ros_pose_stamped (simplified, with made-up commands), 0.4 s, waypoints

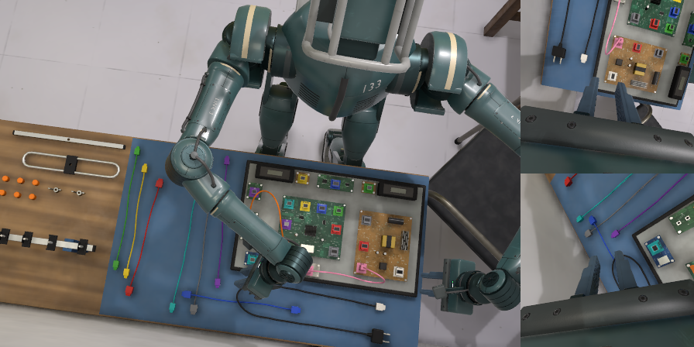R 557 -154 158, 20 -51 -84, -88 29 -38, 24. L 508 267 204, 0 -39 -92, -100 -1 0, 26. Base. Camera 565 -121 1420, -21 -2 -98, -15 99 1
right_pose: {position: {x: 0.5567, y: -0.1537, z: 0.1581}, orientation: {x: 0.529, y: -0.800, z: 0.277, w: 0.058}}
right_gripper: {position: 0.0238}
left_pose: {position: {x: 0.5077, y: 0.2668, z: 0.2040}, orientation: {x: 0.696, y: -0.690, z: 0.142, w: 0.140}}
left_gripper: {position: 0.0258}
base: {forward: 0.0000, left: 0.0000, turn_left: 0.000}

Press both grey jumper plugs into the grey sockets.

right_pose: {position: {x: 0.6101, y: -0.2701, z: 0.1012}, orientation: {x: 0.639, y: -0.674, z: 0.283, w: 0.239}}
left_pose: {position: {x: 0.5078, y: 0.2668, z: 0.2039}, orientation: {x: 0.695, y: -0.690, z: 0.142, w: 0.140}}
